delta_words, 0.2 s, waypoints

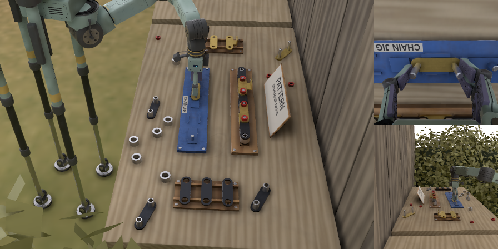R 29 1078 1379, 0 100 0, 7 0 100, 86. Base. Camera 1125, 0 68 73, 100 1 0

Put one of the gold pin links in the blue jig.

R tipaway 0 open 11 B500499500
